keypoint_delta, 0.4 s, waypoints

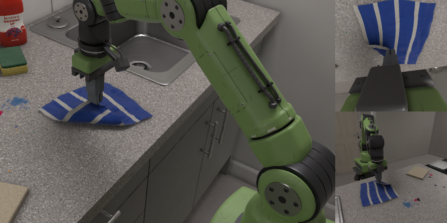R -112 592 792, 0 100 0, 55 0 84, 1. Camera 1565, 6 62 79, 100 -10 0

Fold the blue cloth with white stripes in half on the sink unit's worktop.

R543496534498500508500500493
